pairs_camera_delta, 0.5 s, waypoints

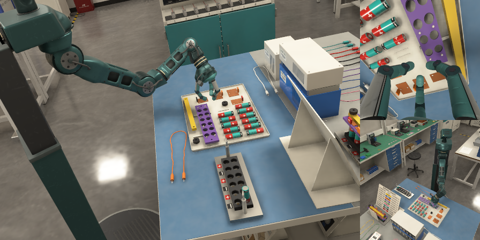R 137 -110 1526, 22 80 55, -66 -30 69, 31, tips 0 -23 152, 21 12 153, -20 12 153. Base. Camera 880, -18 -80 -57

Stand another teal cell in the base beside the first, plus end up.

position x=+1 y=+0 z=-1 rotation rx=+0.1 ry=+0.0 rz=+0.1 thumb thumb_x=+0 thumb_y=-1 thumb_z=+0 index index_x=+0 index_y=+0 index_z=+0 middle middle_x=+0 middle_y=+0 middle_z=+0 | base forward=+10 left=-1 turn_left=-6.9
